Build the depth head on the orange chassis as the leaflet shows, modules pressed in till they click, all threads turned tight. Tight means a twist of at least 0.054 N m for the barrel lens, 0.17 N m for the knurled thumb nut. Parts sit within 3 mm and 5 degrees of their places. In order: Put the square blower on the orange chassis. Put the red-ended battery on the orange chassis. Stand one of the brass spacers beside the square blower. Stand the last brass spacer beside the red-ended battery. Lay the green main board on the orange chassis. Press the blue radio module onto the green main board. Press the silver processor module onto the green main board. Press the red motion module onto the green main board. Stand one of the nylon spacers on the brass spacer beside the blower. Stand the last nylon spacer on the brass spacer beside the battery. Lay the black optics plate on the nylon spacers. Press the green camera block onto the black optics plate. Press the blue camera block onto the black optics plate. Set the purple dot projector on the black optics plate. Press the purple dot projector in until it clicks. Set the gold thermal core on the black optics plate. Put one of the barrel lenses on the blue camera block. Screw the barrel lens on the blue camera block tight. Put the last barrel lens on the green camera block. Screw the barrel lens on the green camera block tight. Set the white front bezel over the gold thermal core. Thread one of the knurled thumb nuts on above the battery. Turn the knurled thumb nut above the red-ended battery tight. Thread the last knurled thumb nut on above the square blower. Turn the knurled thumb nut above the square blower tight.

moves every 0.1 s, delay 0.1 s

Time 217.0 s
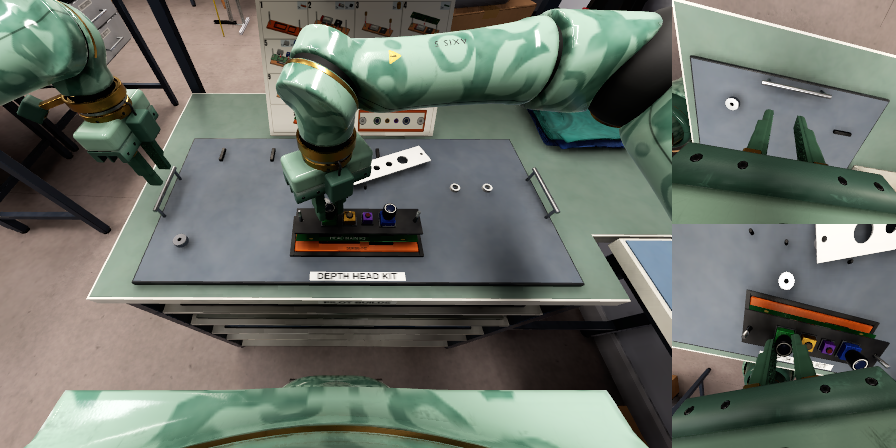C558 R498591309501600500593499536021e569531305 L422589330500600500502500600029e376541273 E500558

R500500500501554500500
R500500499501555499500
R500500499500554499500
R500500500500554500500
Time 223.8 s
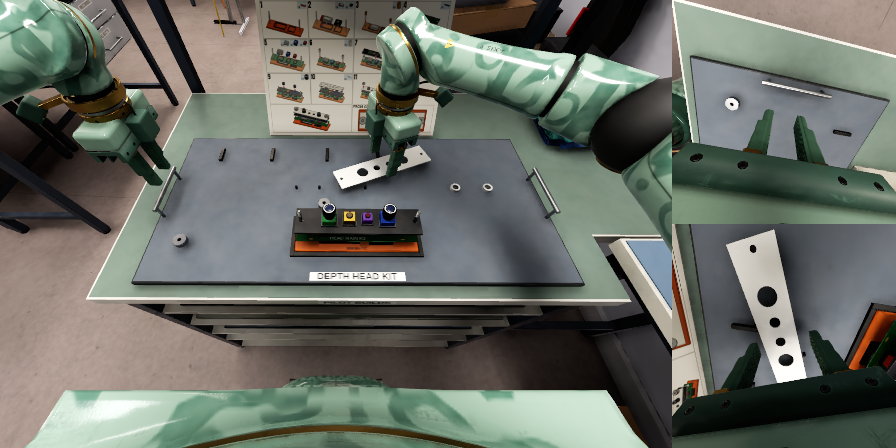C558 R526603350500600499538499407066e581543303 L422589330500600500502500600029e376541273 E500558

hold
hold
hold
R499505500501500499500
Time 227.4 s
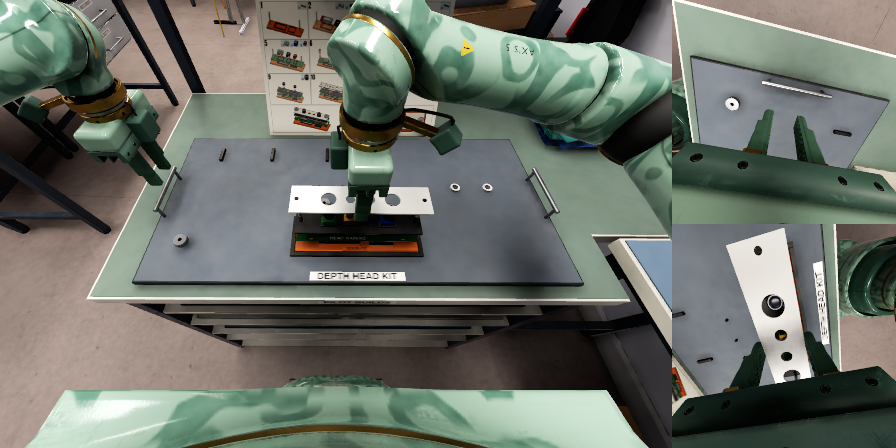C558 R510585309500600501499501400051e581541303 L422590330500600499502501600029e376541273 E500558

R500500499
hold
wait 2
R501502500500500499500
R501505500
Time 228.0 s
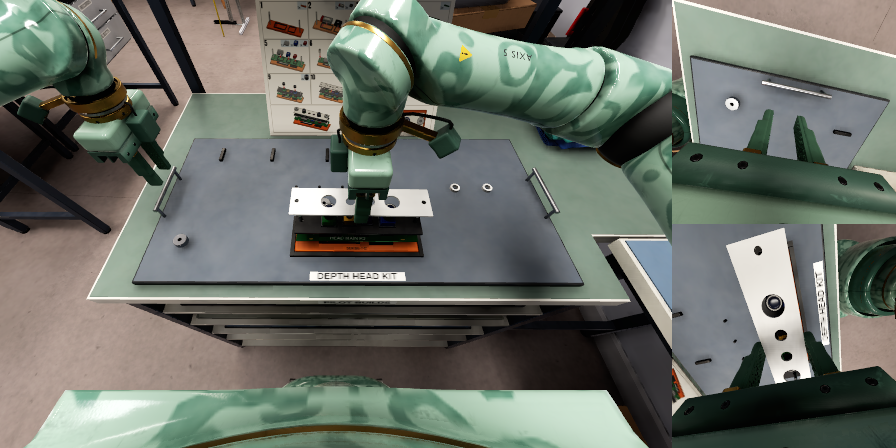C558 R510585309500600501499501400051e581542303 L422590330500600499502500600029e376541273 E500558

R500505500
R500505500
R500504500
R500504499
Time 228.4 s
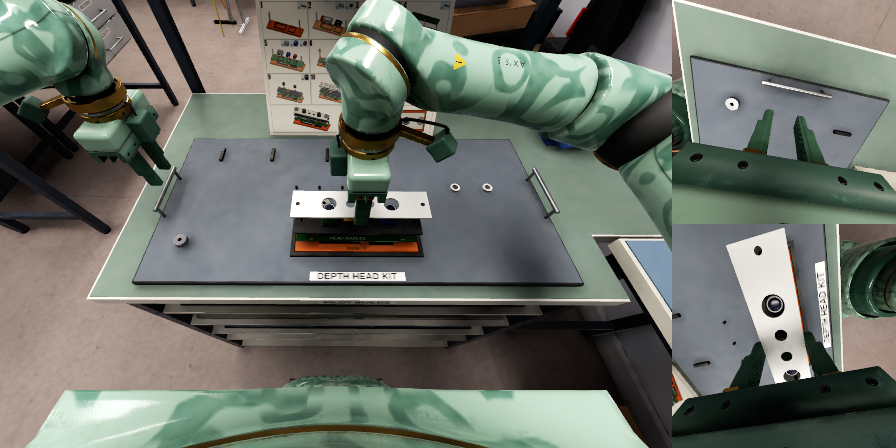C558 R510587309501600501500501400051e581543303 L422590330500600499502501600029e376541273 E500558

hold
hold
hold
R501505500
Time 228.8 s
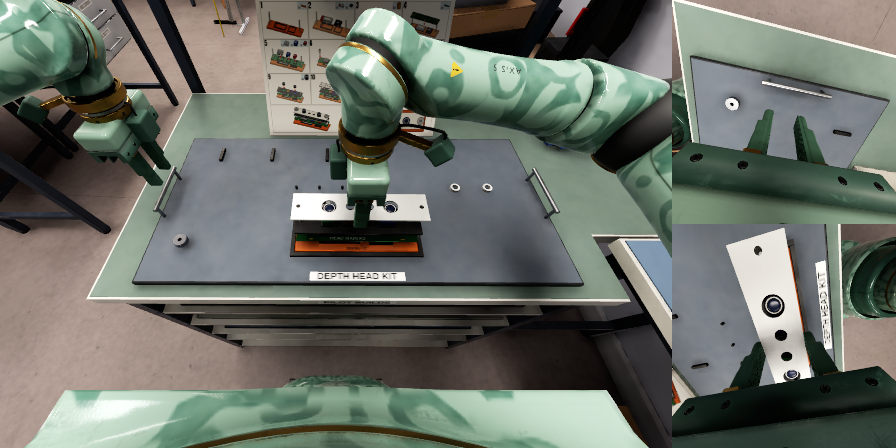C558 R510589309501600501499501400051e581544303 L422590330500600499502501600029e376541273 E500558

R501511500
R500512500
R500510500
R500508500
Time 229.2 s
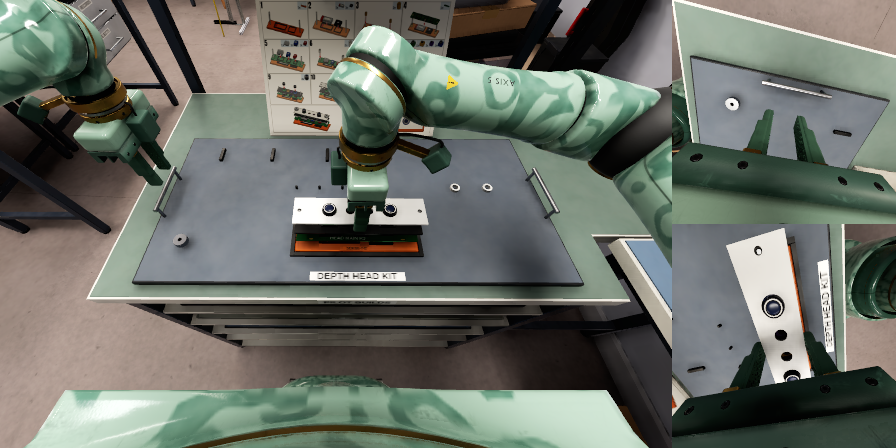C558 R510592309501600500500500400051e581546303 L422590330500600500502500600029e376541273 E500558

R500506500
hold
hold
R500500500
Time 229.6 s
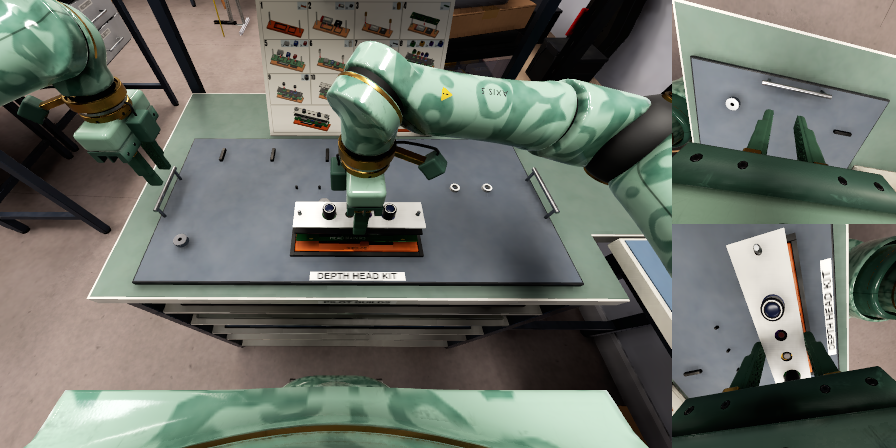C558 R510595310501600501500501400051e581547303 L422590330500600500502500600029e376541273 E500558

hold
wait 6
R500499500500500500510
hold
hold
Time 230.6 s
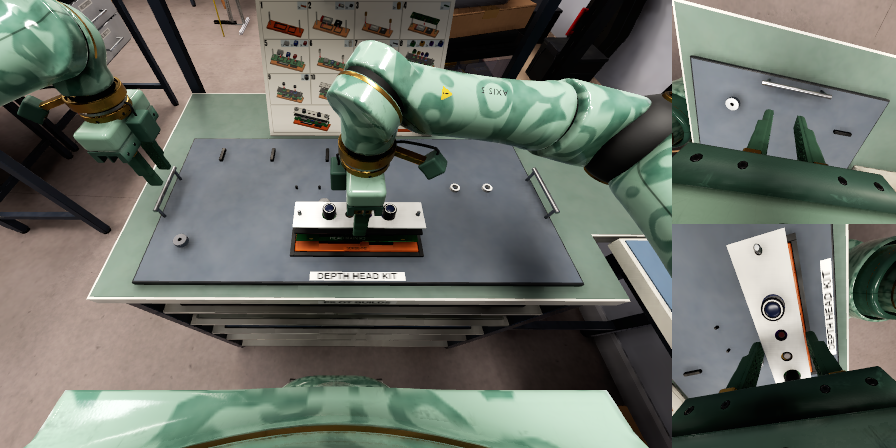C558 R510594310501600500500500400061e581547303 L422590330500600500502500600029e376541273 E500558

R500500499
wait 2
R501498499 L500500498500499500510
R502488499500499500500 L502503493500494500500
R505478501500496500500 L504506486501488500500
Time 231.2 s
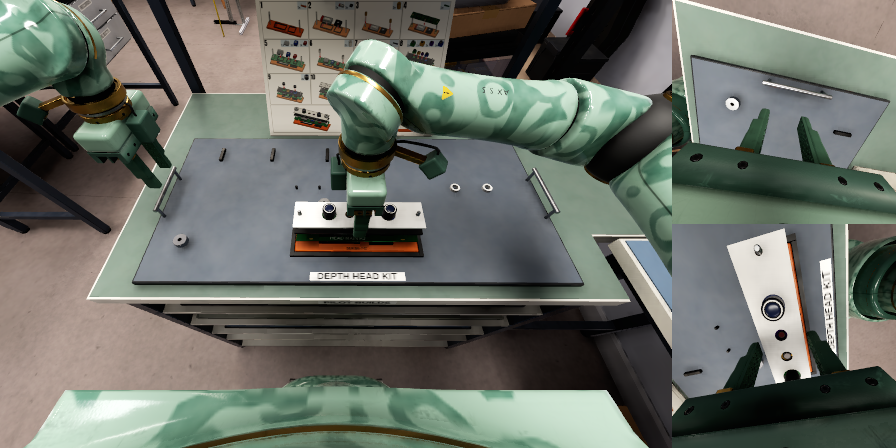C558 R510594309501600500500500400061e581547303 L422590329500600499502501600039e376541273 E500558

R518477504500487500500 L506511477501481500500
R532482507500477500489 L508514471500476500500
R540490509500472500500 L510516469500474500500
R542496510500470500500 L510518469500474500500
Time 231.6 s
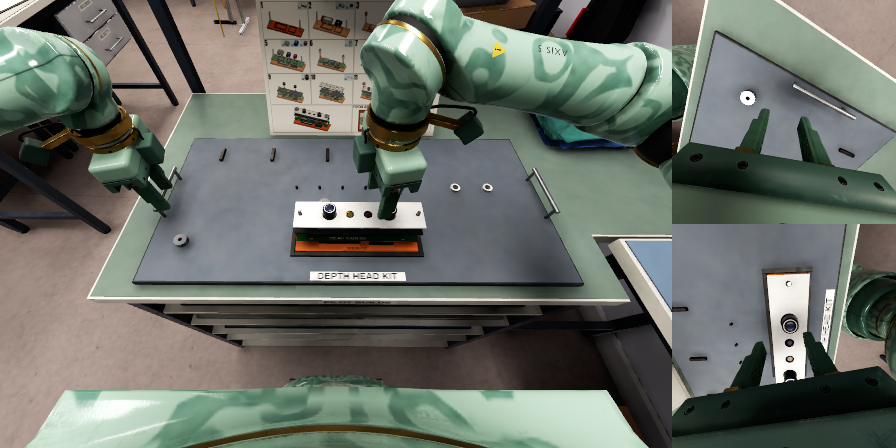C558 R520585312501600501524501403050e588540301 L425595319500600500471500596039e373542268 E500558

R542499511500469500500 L507517473500476499500
R541500511500468499500 L506514478500480499500
R542500511500468499500 L505511483500486500500
R543500511500469500500 L503508488500491500500
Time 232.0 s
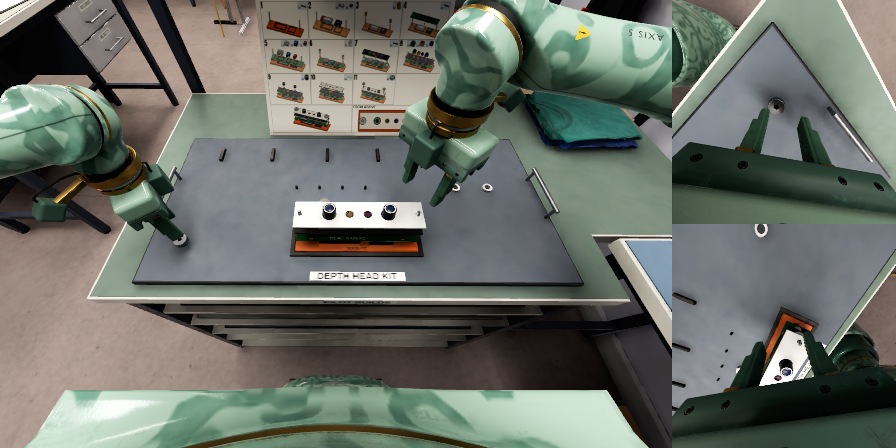C558 R536585316501600501561500421050e604535293 L427601309501600501443500582039e370543263 E500558

R542502511500469500500 L502503494500495500500
R542503511500469500500
R542504511500469500500
R542505511500468500500
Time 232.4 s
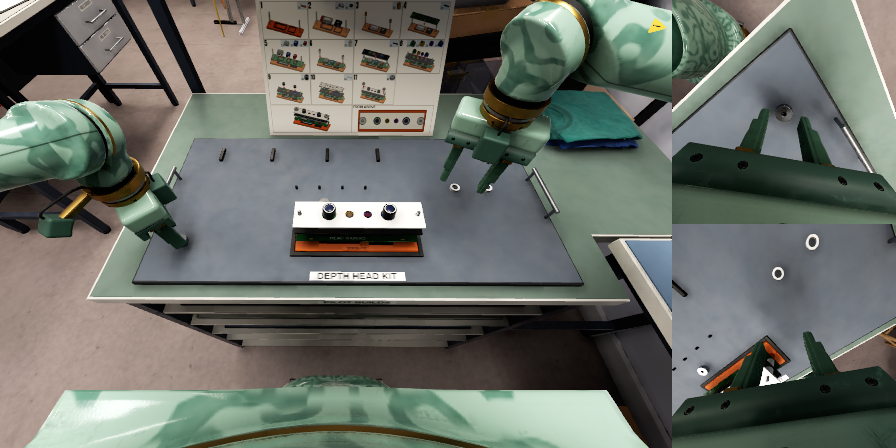C558 R557586322500600500593500463050e616532283 L428604306501600501436500577039e370544262 E500558

R541505510501469500500
R541505510501470500500
R538504510501472499500
R532504508501476499500
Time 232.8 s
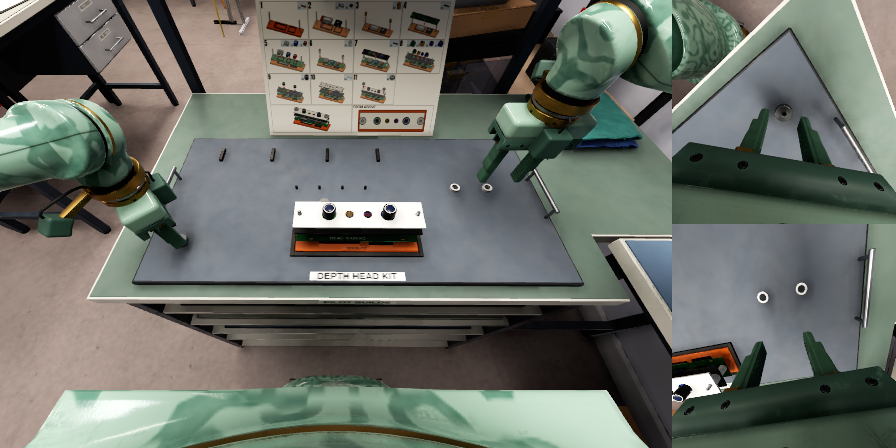C558 R575589326500600500600500508050e624531274 L428604306501600501436500577039e370544262 E500558

R523502506500482500500
R515501504500488500500
R508501502
R502500500501498499500
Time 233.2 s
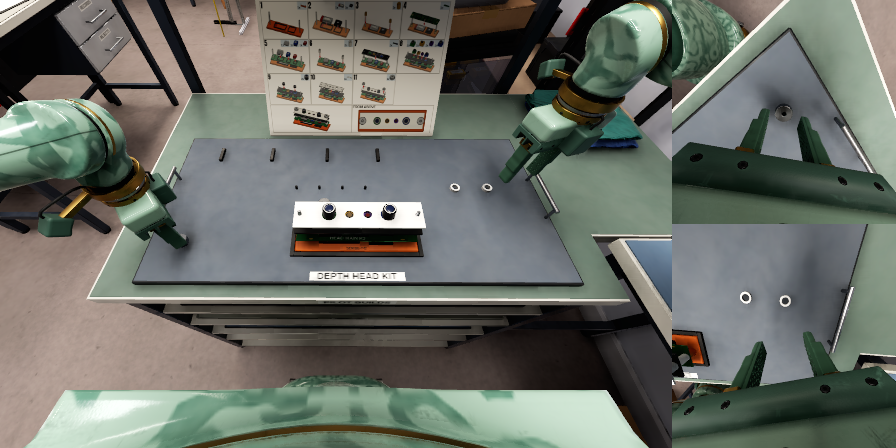C558 R584590329500600500595500532050e626531270 L428604306501600501436500577039e370544262 E500558

hold
R500499499500500500500
hold
L500501499
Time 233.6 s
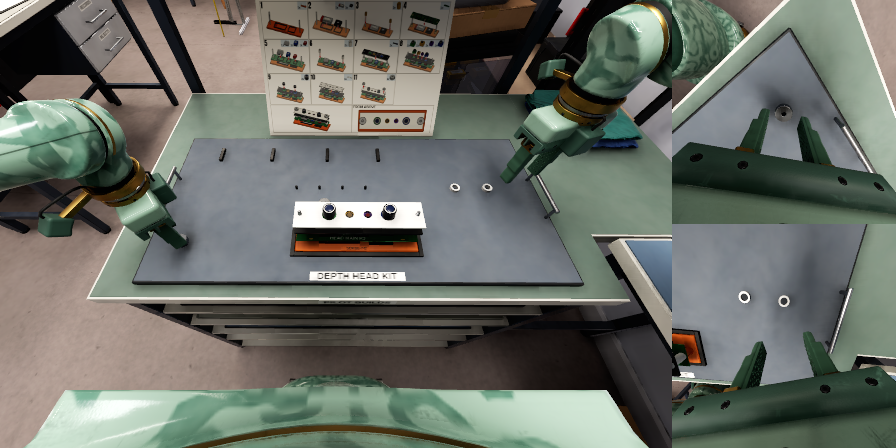C558 R584590329500600500595499533050e626531270 L428604306501600501436500577039e370544262 E500558

L500507499500500499500
L500513499
L500514500
L500511500
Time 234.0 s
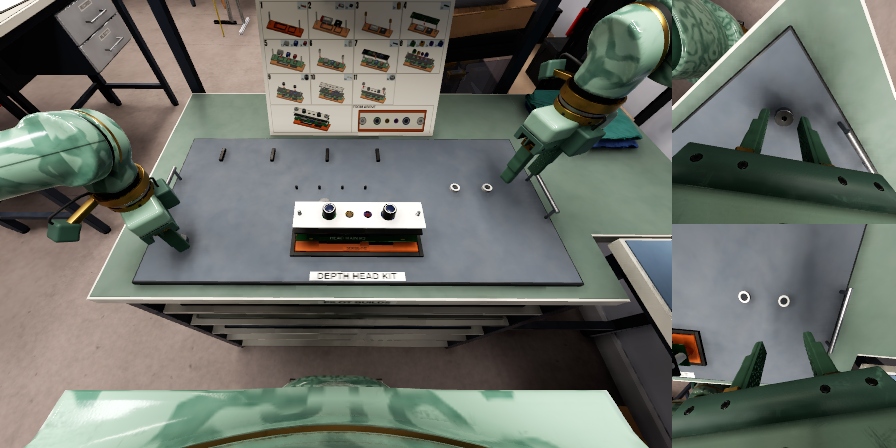C558 R584590329500600500595500532050e627531270 L428607306501600501436500577039e370545262 E500558

L500506499
hold
hold
L500499500500500500461
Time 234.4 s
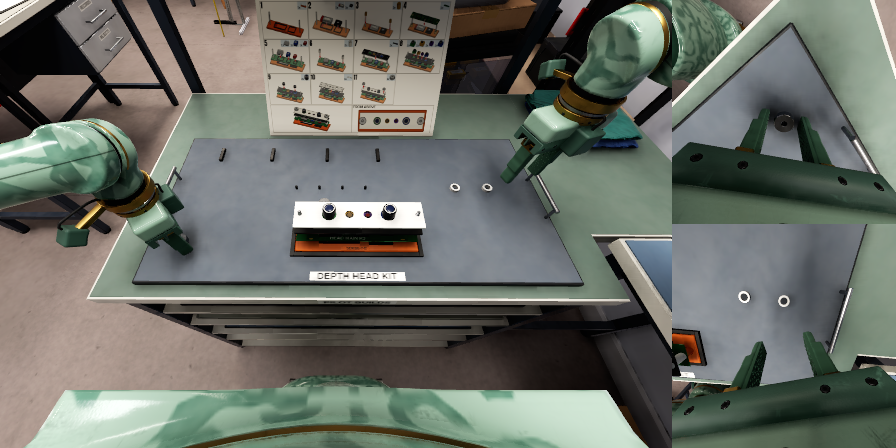C558 R584590329500600500595500532050e626531270 L428610306501600501436500577039e370546262 E500558

hold
hold
hold
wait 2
L502487500500499500500
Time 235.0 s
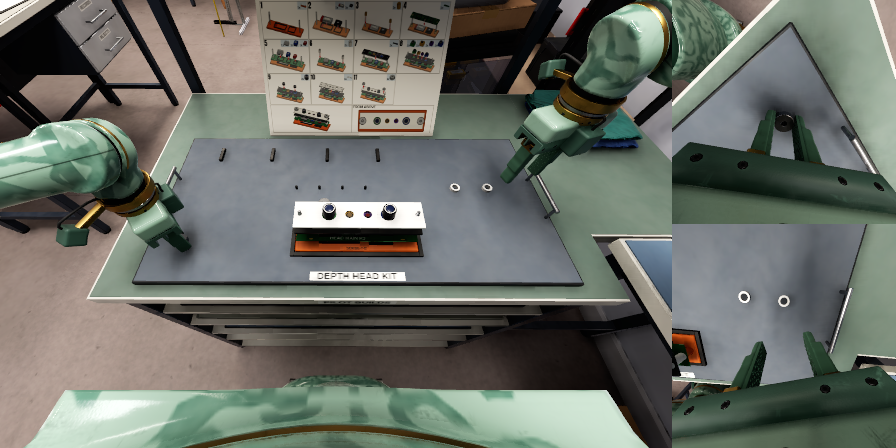C558 R584590329500600500595500532050e626531270 L428610306501600501436500577024e370546262 E500558

L505475500500497500500
L517468500500489500500
L530467501500481500500
L537467502500477500500
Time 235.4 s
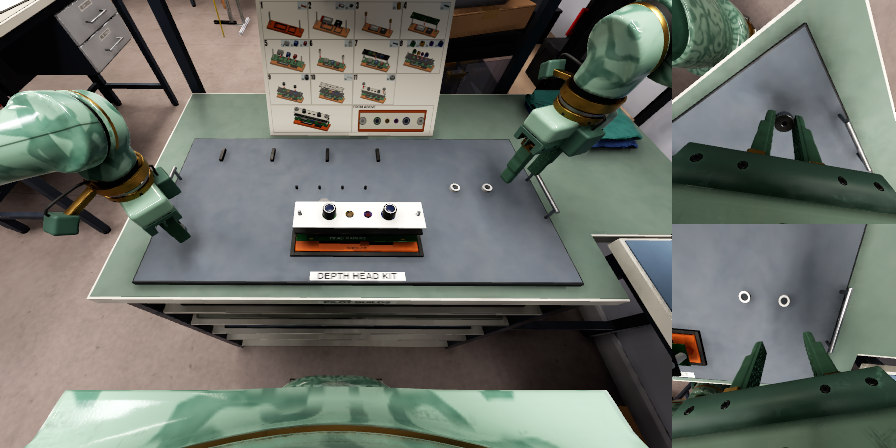C558 R584590329500600500595500532050e627531270 L433599306501600501427500569024e371543264 E500558

R500500500 L538469502500476500500
L539470502500475499500
L540471502500474499500
L542476502500473499500
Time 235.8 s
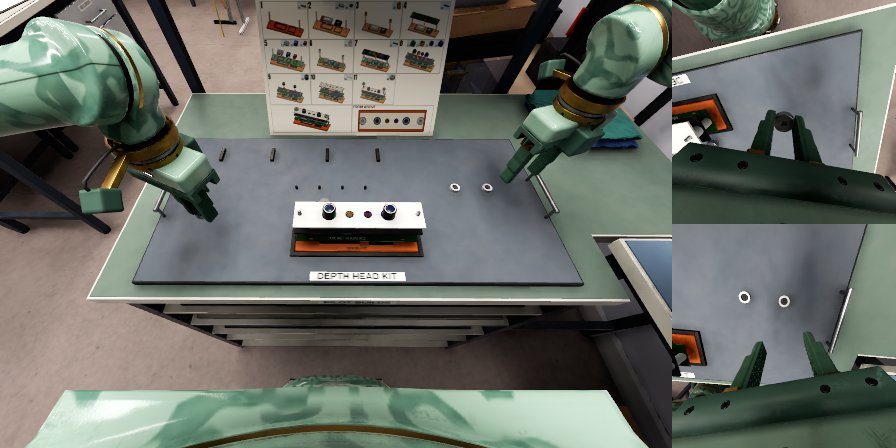C558 R584590329500600500595500532050e626531270 L450586307501600501407501538024e380535278 E500558

L543484502499472499500
L545491502499471499500
L545497502500471500500
L542499502501472500500
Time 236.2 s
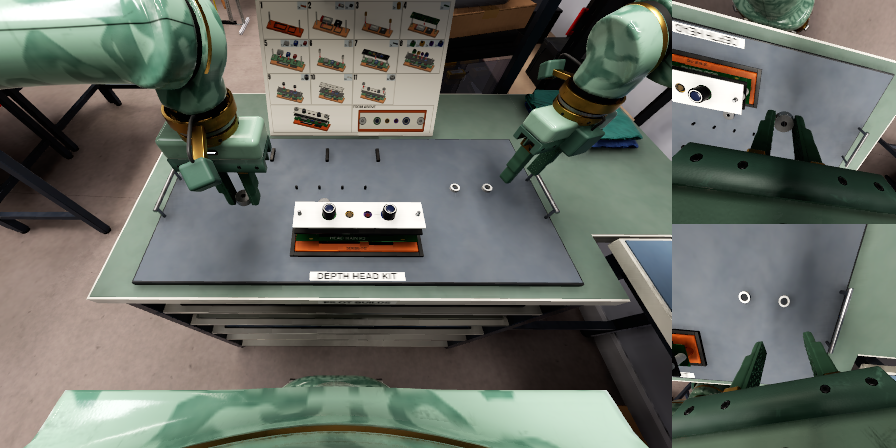C558 R584590329500600500595500532050e626531270 L469580308501600500400501497024e395524291 E500558

L539499502501474499500
L532500501500479498500
L523500501500485499500
L512504501501492499500
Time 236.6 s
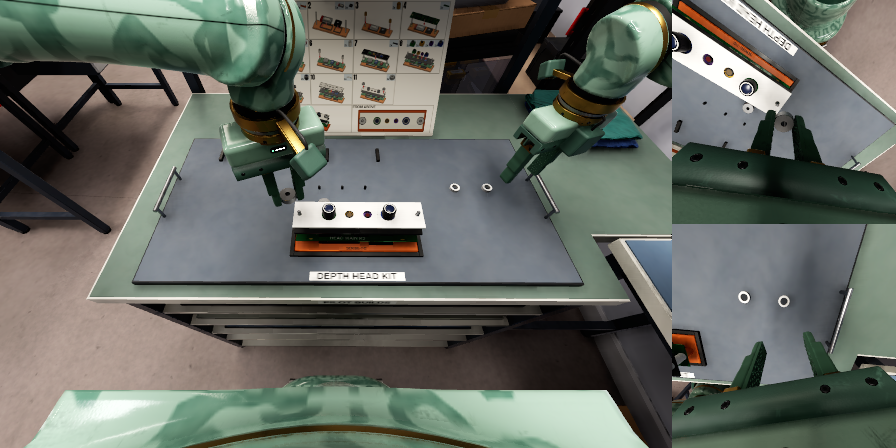C558 R584590329500600500595500532050e626531270 L484580308501600500407501463024e411518298 E500558

L504507500
L500506499
hold
hold
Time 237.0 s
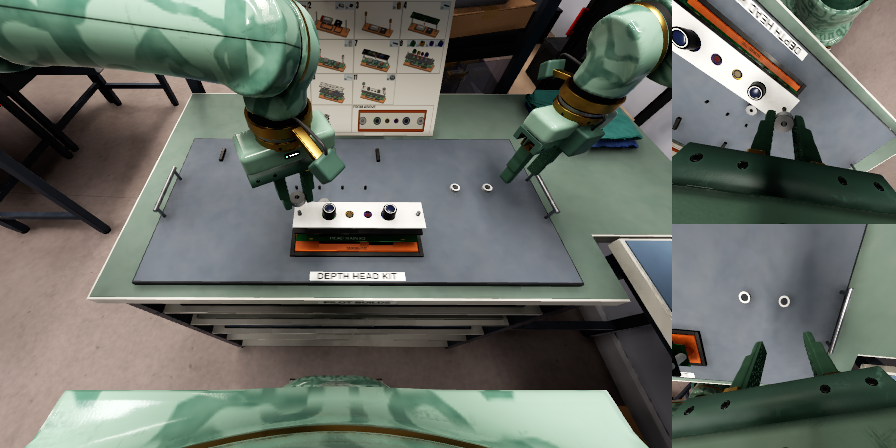C558 R584590329500600500595500532050e626531270 L487582308502600500409502458024e414518300 E500558

hold
L499506500499500500500
L498512501
L498512501499501500500
L499508500
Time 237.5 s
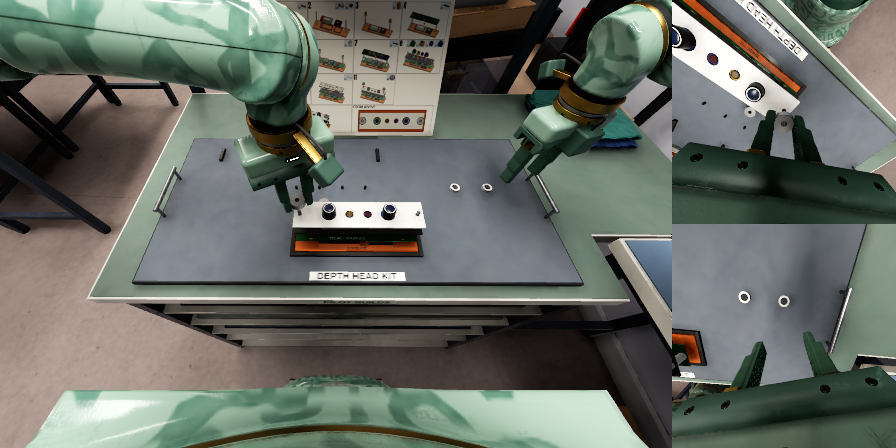C558 R584590329500600500595500532050e626531270 L486585309502600499409501458024e414521300 E500558

L500506499
L500505499
L500506499
L500506499e500508501
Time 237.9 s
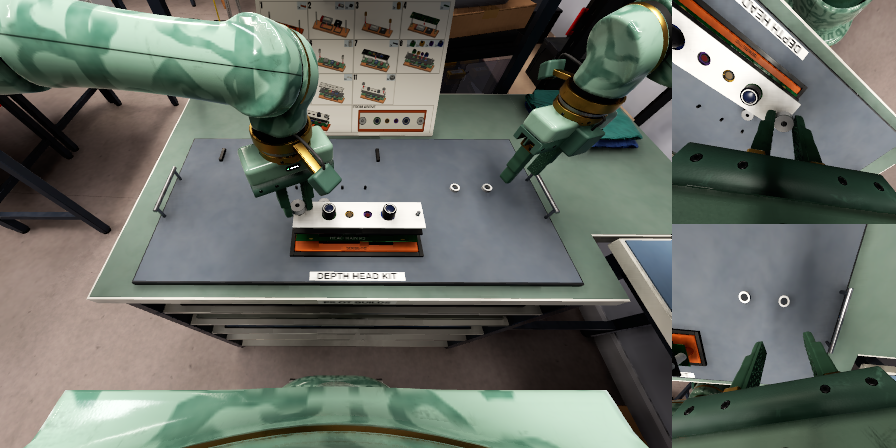C558 R584590329500600500595500532050e626531270 L486588309501600499409501459024e414523300 E500558

hold
hold
hold
L500500500500500500506
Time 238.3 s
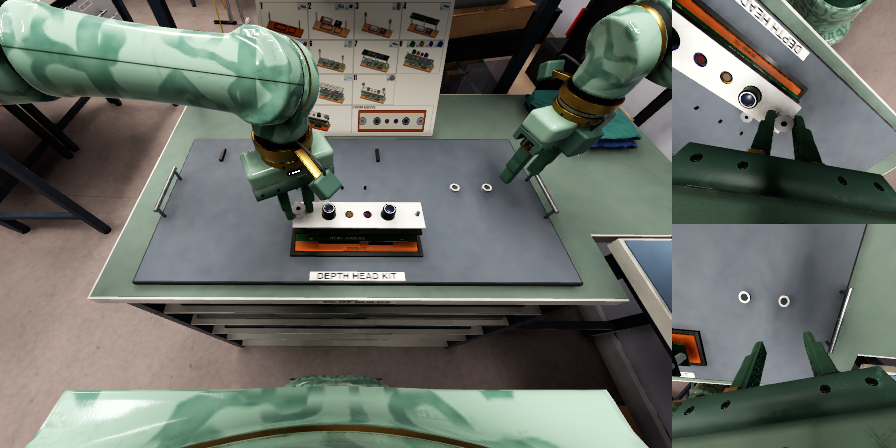C558 R584590329500600500595500532050e626531270 L486590309502600499409501459024e413525301 E500558

hold
L499500500500506500500
L499500500500516500500
L499500500500530500500
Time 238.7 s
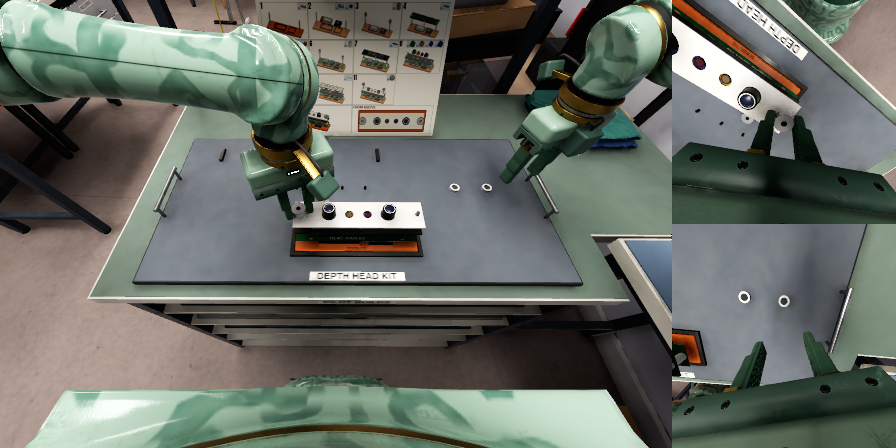C558 R584590329500600500595500532050e626531270 L486590309502600499406501466024e413525301 E500558

L499500500500543500500
L499500500500551500500e500520502
L499500500500553500500
L500500499500553499500
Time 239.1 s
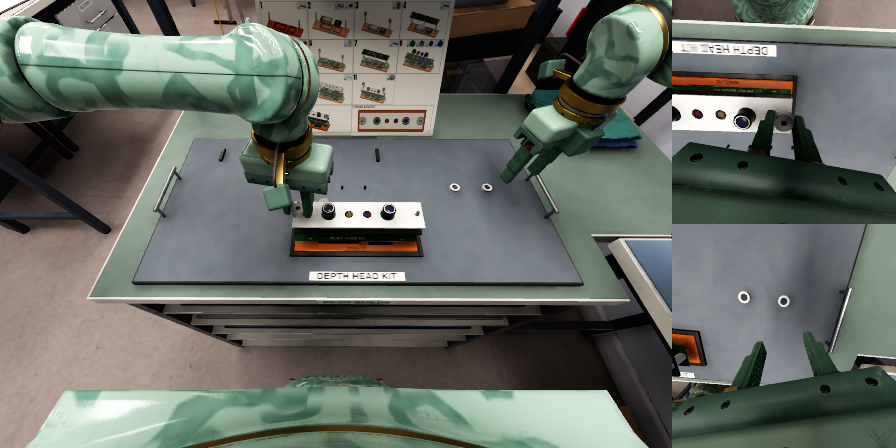C558 R584590329500600500595500532050e626530270 L486590309501600499405502530024e413531301 E500558

L499500499501553499500
L499501499500553500500e502520500
L500501500500553500500
L500501500500554500500
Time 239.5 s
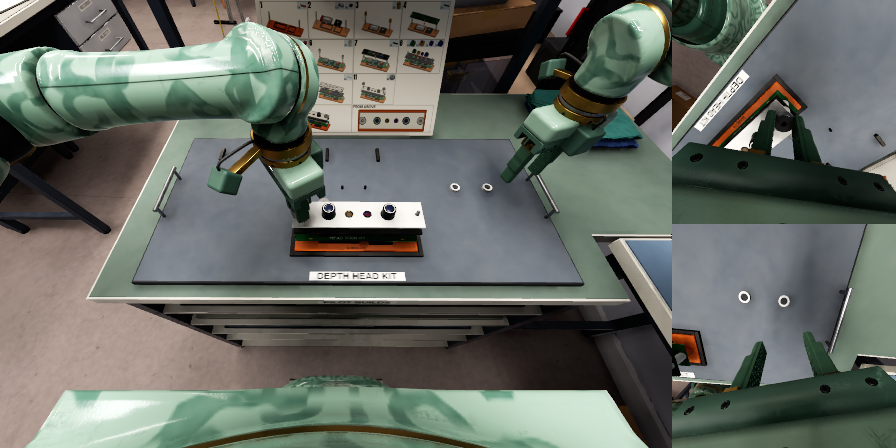C558 R584590329500600500595500532050e626531270 L486590309501600499455502589023e413539301 E500558

L500501500500553500500e503521499
L500501500500553500500
L500501500500554499500
L500501500500553499500e504521497
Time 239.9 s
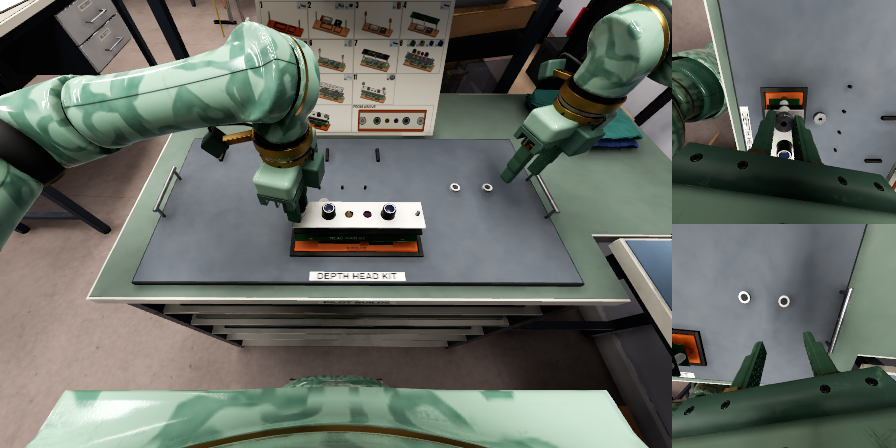C558 R584590329500600500595500532050e626531270 L486590309501600499524501597023e414547301 E500558

L500501500500553499500
L500501500500553500500
L500501500500553500500
L500501500500553499500e501506499
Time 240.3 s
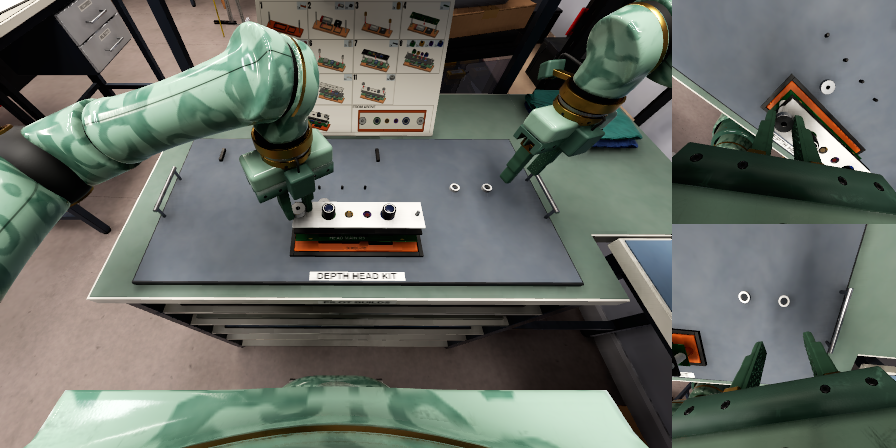C558 R584590329500600500595500532050e626531270 L486590309501600499586500551023e416554300 E500558

L500501500500553499500e499500500
L499501499500553500500e500502499
L499501499500553500500e500501499
L499501499500554500500e499501499
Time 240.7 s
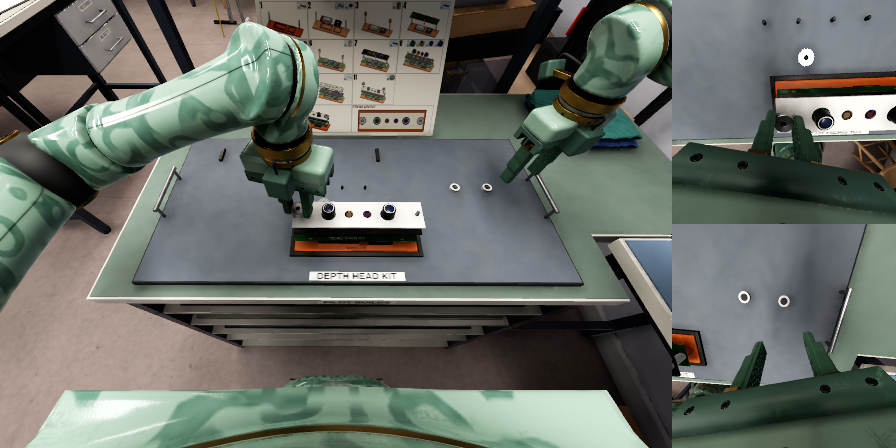C558 R584590329500600500595500532050e626531270 L486590309501600499593498463023e416556300 E500558

L499501499500553500500e499501500
L499501499500553500500e499500500
L499501499500553500500e499500500
L499501499500554500500e499500500
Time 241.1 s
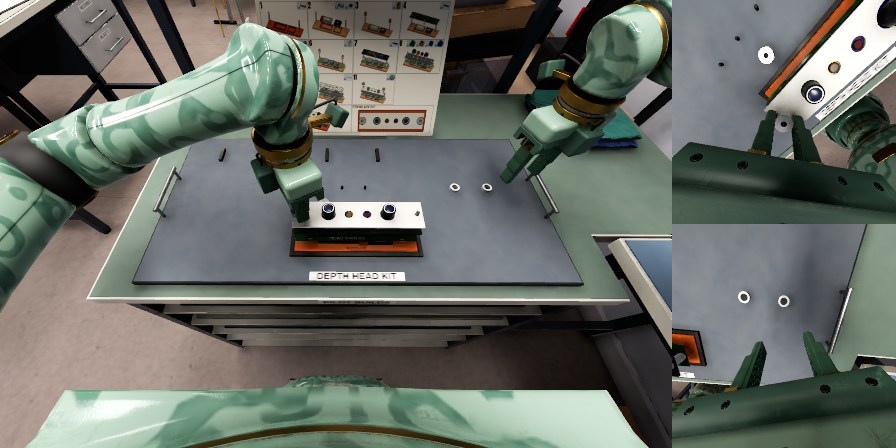C558 R584590329500600500595500532050e626531270 L486590309501600499539499408023e416556300 E500558

L499501499500553500500
L499501499500553500500
L499501500500553500500
L499501500500547500500
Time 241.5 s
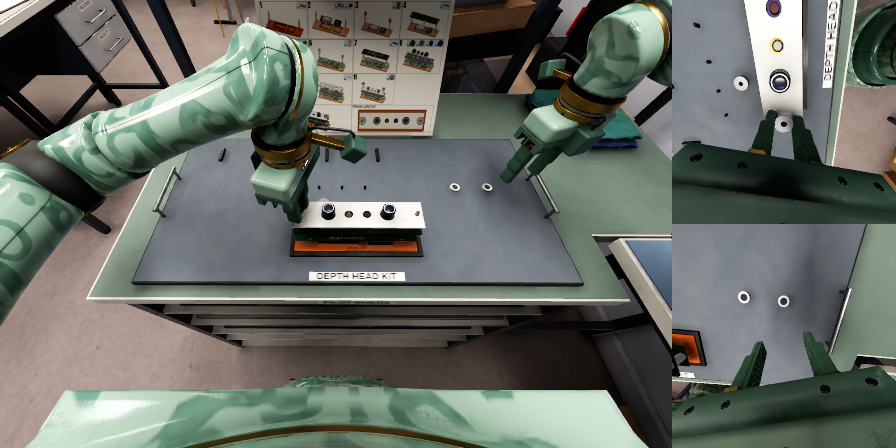C558 R584590329500600500595500532050e626531270 L486590309501600499460500408023e417559299 E500558

L499501500500536500500
L499501500500523500500
L499501500500510500500
hold
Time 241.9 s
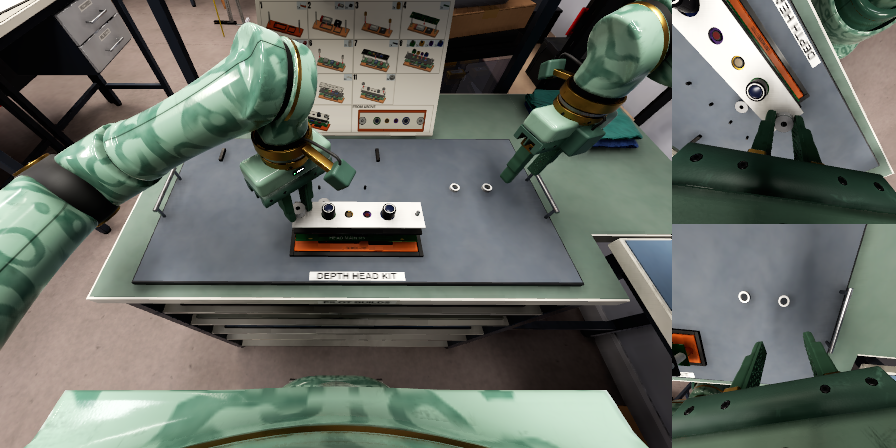C558 R584590329500600500595500532050e626531270 L486590309501600499423501436023e419563298 E500558

hold
L500500500500500500500
hold
hold
hold
L500500500500500500500
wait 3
L500500500500498500510
L500500500500488500509
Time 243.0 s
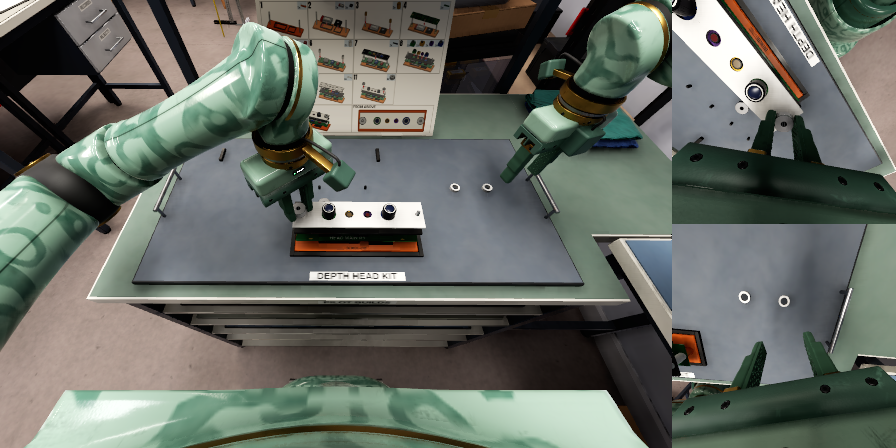C558 R584590329500600500595500532050e626531270 L486590309501600499422500437023e419563298 E500558

L499501500500477500500
L499500499500464500500
L500499499500454500500
L500499499500449500500e494485503
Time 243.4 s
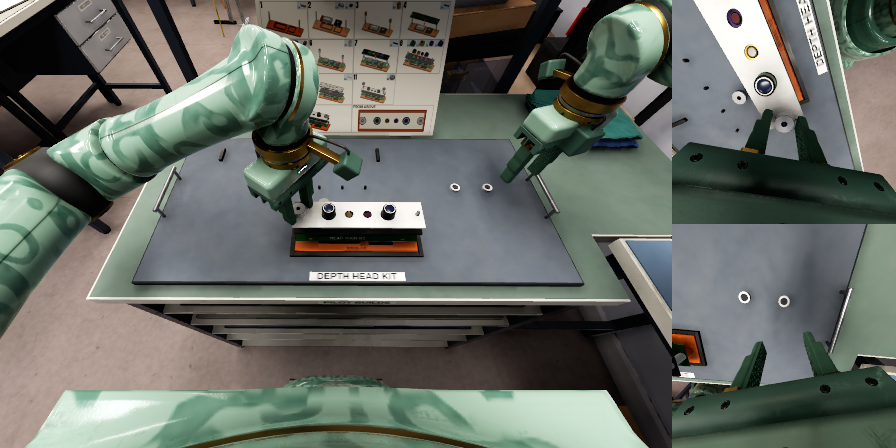C558 R584590329500600500595500532050e626531270 L486590309501600499447500415032e418560299 E500558

L500500499500448500500
L500500499500448500500
L500499500500448500500
L500499500500448500500e496483502
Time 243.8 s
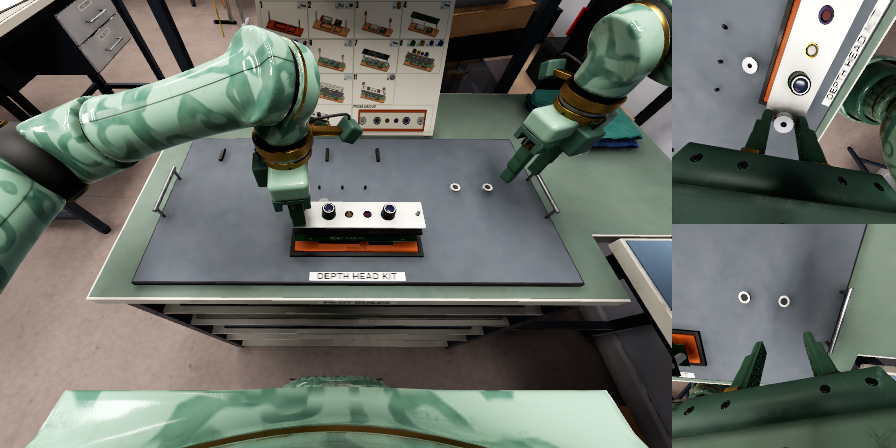C558 R584590329500600500595500532050e626531270 L486590308501600499521499402032e415552300 E500558

L500499500500449500500
L499499500500448500500
L499499499500448500500
L500499499500448500500e499483501
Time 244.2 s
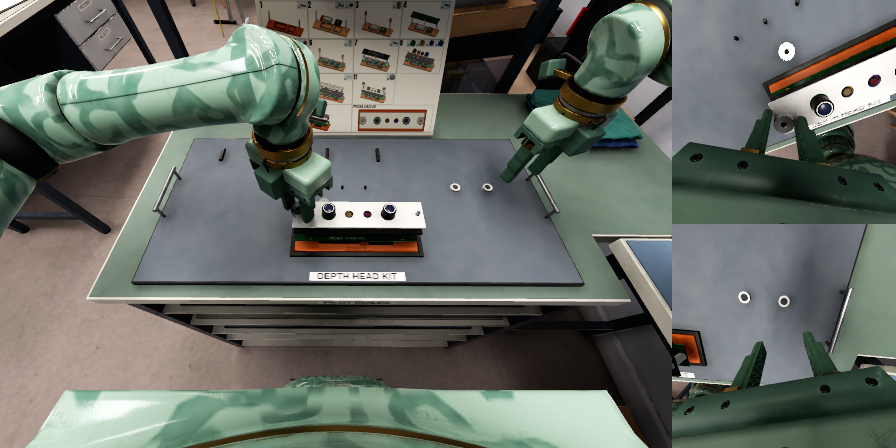C558 R584590329500600500595500532050e626531270 L486590309502600499584498446032e413544301 E500558

L500499499500449501500
L500499500500448501500
L500499500500448500500
L500499499500449500500
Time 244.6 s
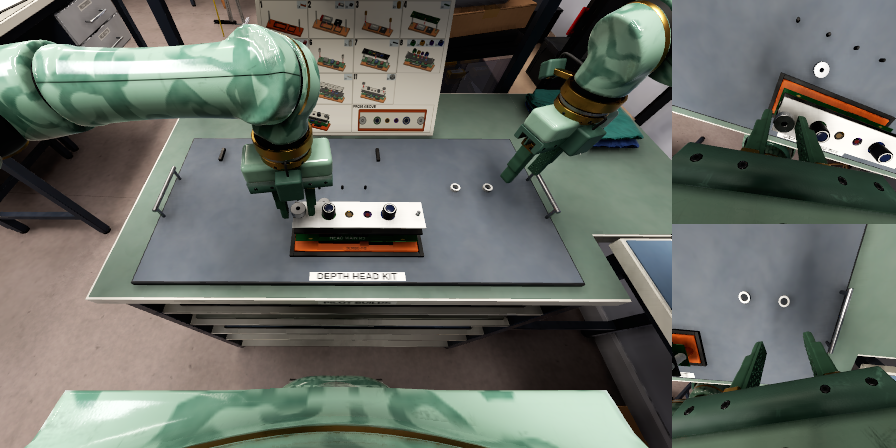C558 R584590329500600500595500532050e626530270 L486590308501600499599499512032e413536301 E500558

L500499499500448500500e501485499
L500499499500448500500
L500499499500449500500
L500500500500448500500
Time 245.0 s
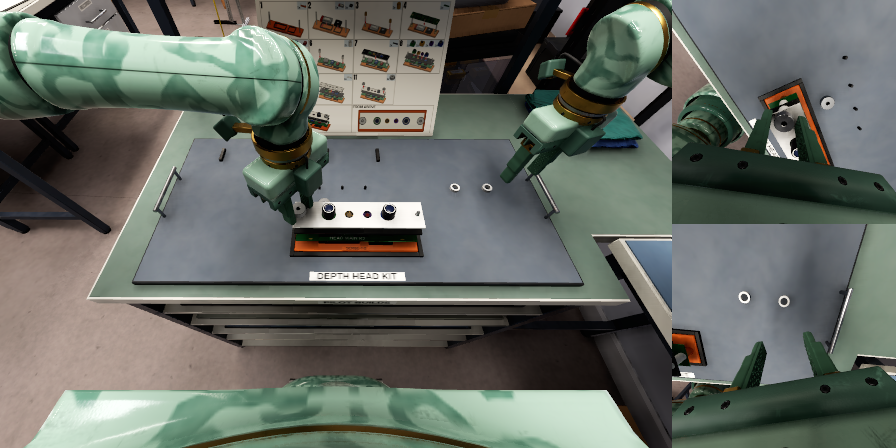C558 R584590329500600500595500532050e626531270 L486590309502600499553500585032e413529301 E500558

L500500500500448501500
L500499499500448500500
L500499499500448500500
L500499500499448500500
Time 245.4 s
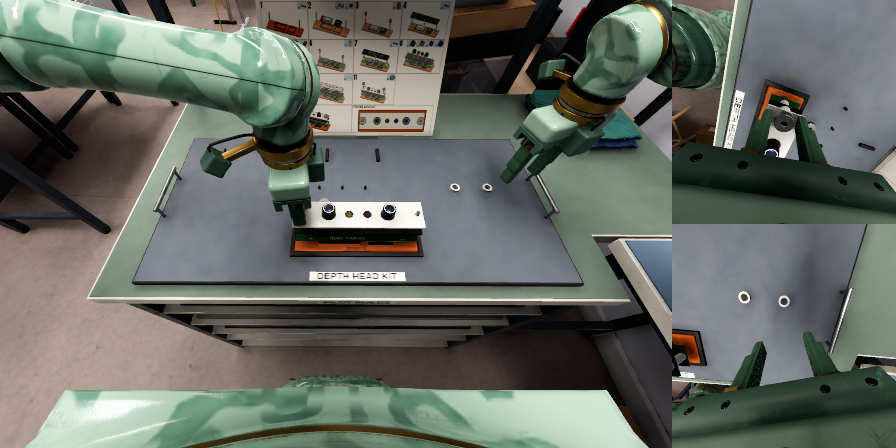C558 R584590329500600500595500532050e626531270 L486590309501600500478501598032e414520300 E500558

L500499500499448500500
L500499499500448500500
L500499499500450500500
L500499499500460500500
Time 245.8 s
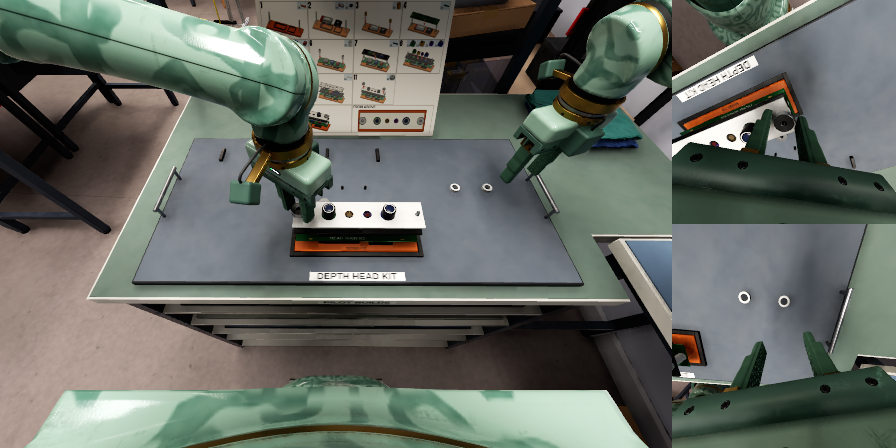C558 R584590329500600500595500532050e626531270 L486590309501600499415502553032e417512299 E500558

L500499500500473500489
L500500500500495500500
L499500499500517500500
L500500499500536500500
